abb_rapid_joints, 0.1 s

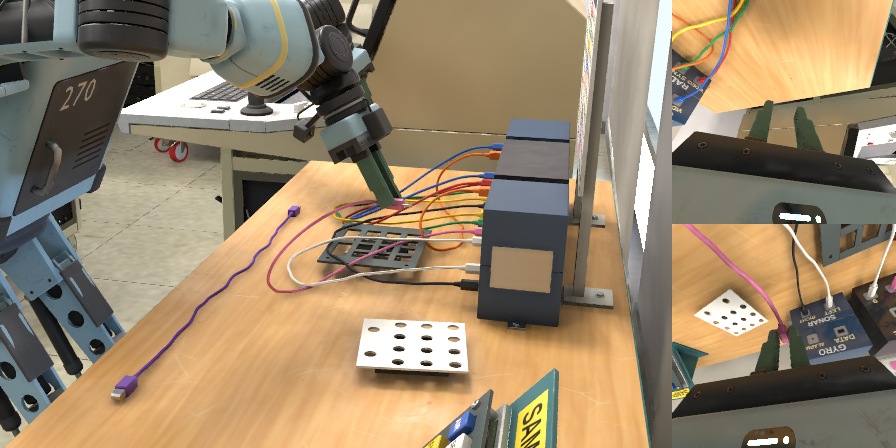R joints 126 25 -110 95 -112 69 -94, 615 -124 164, 49 -7 -87, 15 99 1, 15. L joints 134 72 -116 127 -118 91 -69, 448 420 177, 28 41 -87, -82 57 0, 31. Torso joints 423. Base. Camera 847 -1271 528, -24 91 -33, 97 26 0
T_ROB_R: MoveAbsJ [125.7,25.5,-110.0,95.1,-112.4,68.7,-94.4], vmax, fine, tool0;
T_ROB_R: g_MoveTo 14.5;
T_ROB_L: MoveAbsJ [134.5,71.9,-115.9,126.9,-117.7,91.2,-69.0], vmax, fine, tool0;
T_ROB_L: g_MoveTo 30.5;
Set_torso [422.9];
Set_base [0.0,0.0,0.0];

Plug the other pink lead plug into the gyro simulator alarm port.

T_ROB_R: MoveAbsJ [123.5,21.1,-110.6,86.2,-111.4,62.4,-103.6], vmax, fine, tool0;
T_ROB_R: g_MoveTo 0.0;
T_ROB_L: MoveAbsJ [134.5,71.9,-115.8,126.9,-117.7,91.3,-69.0], vmax, fine, tool0;
Set_base [0.2,0.1,0.0];
